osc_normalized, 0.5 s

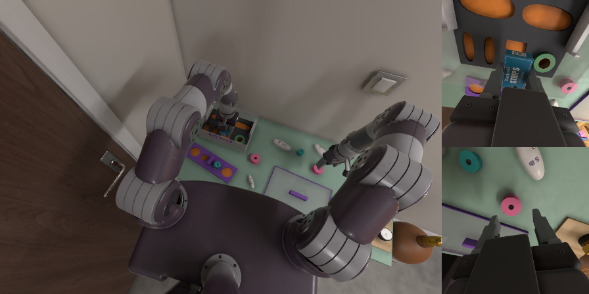R 438 -365 864, 1 0 -100, 38 -92 0, 63. L 506 117 872, -1 0 -100, -14 -99 0, 44. Base. Camera 4 14 1716, 42 11 -90, 25 -97 0

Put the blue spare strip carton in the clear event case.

[0.000, 0.000, 0.000, 0.000, 0.000, 0.000, -0.34, -0.003, 0.003, -0.234, -0.006, -0.004, -0.006, 0.27, 0.000, 0.000, 0.000]
